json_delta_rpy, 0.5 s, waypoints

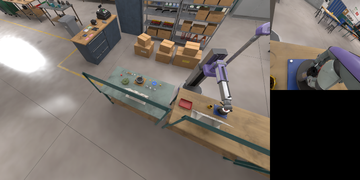R 727 38 142, 0 0 -100, -55 83 0, 24, tips 15 28 122, 24 67 123, 6 66 123, -8 28 65, -17 31 56. Base. Camera 1362 -1116 1626, -45 -16 -88, -17 98 -9

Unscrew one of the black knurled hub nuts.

{"arm": {"position": {"x": -0.3, "y": -1.2, "z": 0.4}, "rotation": {"roll": -0.2, "pitch": -0.3, "yaw": -60.1}, "grip": 0.33, "thumb": {"thumb_x": 0.9, "thumb_y": -3.4, "thumb_z": -1.0}, "index": {"index_x": 0.0, "index_y": 4.0, "index_z": 0.0}, "middle": {"middle_x": 0.0, "middle_y": 3.7, "middle_z": 0.0}, "ring": {"ring_x": -0.5, "ring_y": 0.9, "ring_z": 5.3}, "little": {"little_x": -0.6, "little_y": -0.4, "little_z": 5.0}}, "base": {"forward": 0.1, "left": -0.1, "turn_left": 0.0}}
